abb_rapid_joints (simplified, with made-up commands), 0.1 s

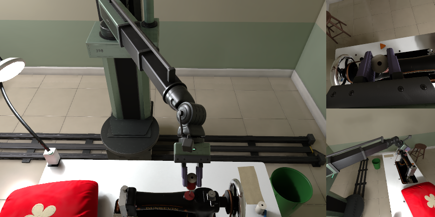R joints -26 185 185 -31 -43 -140, 894 333 289, 81 0 -58, 0 -100 0, 26. Torso joints 686. Camera 1251 259 907, -72 -1 -69, -1 100 0
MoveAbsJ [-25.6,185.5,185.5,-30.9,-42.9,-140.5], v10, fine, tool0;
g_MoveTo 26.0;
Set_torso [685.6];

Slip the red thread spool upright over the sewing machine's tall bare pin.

g_MoveTo 19.9;
Set_torso [678.8];
